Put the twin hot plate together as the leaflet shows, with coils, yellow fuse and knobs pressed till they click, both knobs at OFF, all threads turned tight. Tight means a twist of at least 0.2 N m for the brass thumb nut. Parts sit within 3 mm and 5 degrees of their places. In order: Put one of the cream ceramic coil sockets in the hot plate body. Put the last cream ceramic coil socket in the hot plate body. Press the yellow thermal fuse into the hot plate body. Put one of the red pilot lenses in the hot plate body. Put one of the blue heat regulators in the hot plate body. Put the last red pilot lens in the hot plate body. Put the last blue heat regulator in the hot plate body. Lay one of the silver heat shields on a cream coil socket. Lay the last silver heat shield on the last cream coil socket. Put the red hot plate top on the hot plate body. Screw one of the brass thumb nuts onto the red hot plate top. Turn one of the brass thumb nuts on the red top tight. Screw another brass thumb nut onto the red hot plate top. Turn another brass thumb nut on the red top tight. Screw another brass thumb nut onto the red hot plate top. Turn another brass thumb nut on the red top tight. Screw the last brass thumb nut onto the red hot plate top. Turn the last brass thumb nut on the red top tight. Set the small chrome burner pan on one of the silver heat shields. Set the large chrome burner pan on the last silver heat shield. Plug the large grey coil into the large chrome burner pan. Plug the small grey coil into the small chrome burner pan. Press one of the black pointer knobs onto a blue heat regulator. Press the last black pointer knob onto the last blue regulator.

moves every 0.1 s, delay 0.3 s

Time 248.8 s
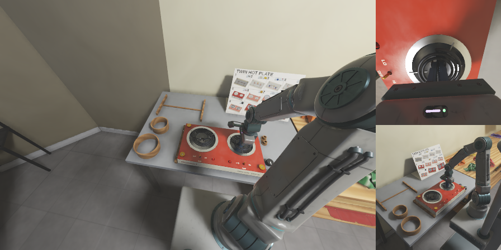C548 R571647344502600501517499599005e562524285

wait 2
R500485499
R500470499
R502458497500500501500
R506459493499499501500
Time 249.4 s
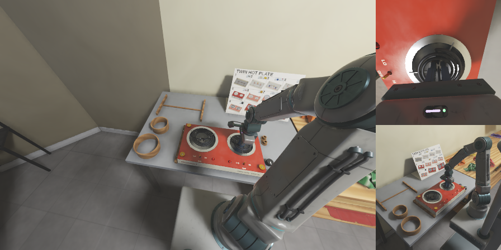C548 R571646344502600501517499599012e561523284

R518475481499496503500
R529495468500493504538
R537507461500492505500
R537509460500491505500
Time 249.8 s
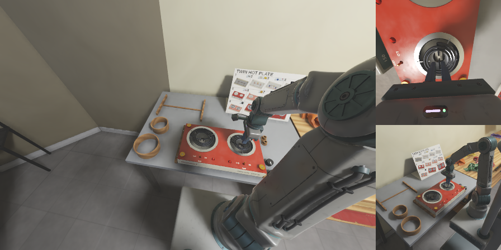C548 R573630342501600500515499599012e552520273

R536509459500491505500
R536510460500491505500
R535515461500491505500
R532520464500492504500
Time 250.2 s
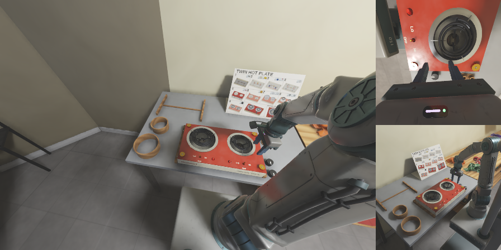C548 R587632326494600500504500600050e554519269

R524526473500494503500
R514527483500496501500
R506519493
hold
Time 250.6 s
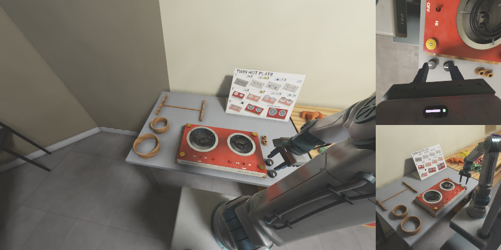C548 R600639311487599499492500600050e563521270

R500500500
hold
hold
hold
